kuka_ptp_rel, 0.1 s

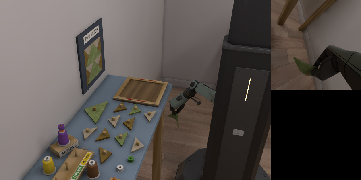R joints -39 7 73 36 -63 -105, 389 384 362, 32 15 -94, -57 82 -7, 0, tips 20 43 149, 22 66 151, 8 54 76, -14 51 68. Torso joints 375. Base. Camera -1349 119 1603, 81 26 -52, 31 -95 -1

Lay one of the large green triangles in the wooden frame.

PTP_REL {A1 0.00, A2 -0.02, A3 0.14, A4 -0.04, A5 -0.09, A6 0.08}
SET_torso({t1 9.2})
